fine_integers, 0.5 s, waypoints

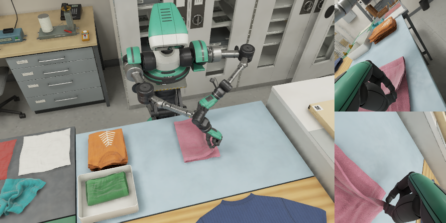R 627 155 874, 29 -11 -95, 0 99 -12, 0, tips 15 40 123, 16 55 124, 7 45 64, -10 42 57, -22 41 52. L 369 161 877, 5 -18 -98, -28 94 -19, 0, tips 15 -40 123, 16 -55 124, 7 -45 63, -10 -43 56, -22 -42 51. Base. Camera 1487 -236 2077, -69 12 -71, 17 99 -1
62688,15537,87421,-232,28431,-1681,0,1526,4003,12302,1642,5542,12402,651,4488,6432,-988,4226,5707,-2209,4087,5213,36897,16115,87734,-4531,30758,-2932,0,1516,-3993,12285,1640,-5473,12397,666,-4493,6251,-998,-4292,5590,-2171,-4153,5111,0,0,0

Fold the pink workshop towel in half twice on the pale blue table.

62713,17360,85195,-191,28471,-1455,0,1607,4275,12214,1726,5273,12310,648,4492,6450,-991,4227,5698,-2138,4170,5155,36870,17738,85345,-4497,30645,-2901,0,1658,-5283,11788,1841,-4273,11897,663,-4494,6241,-1015,-4320,5567,-2103,-4066,5188,7,-15,2
